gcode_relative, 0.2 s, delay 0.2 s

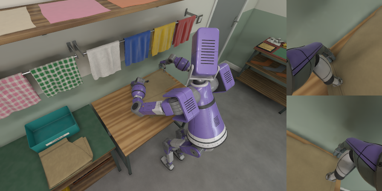R 639 -267 81, -1 0 -100, 99 -12 -1, 60, tips 15 9 125, 21 84 125, 4 84 125, -12 85 122. L 613 106 21, 0 0 -100, -99 12 0, 60, tips 15 -9 124, 21 -84 126, 4 -84 125, -12 -85 122. Base. Camera -201 669 1052, 51 -41 -75, -61 -79 2

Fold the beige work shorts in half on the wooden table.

T1 G91 G1 X9.0 Y0.2 Z-21.0 A0.0 B0.0 C0.0 S60.6
T2 G91 G1 X0.0 Y0.0 Z0.0 A0.0 B0.0 C0.0 S60.3
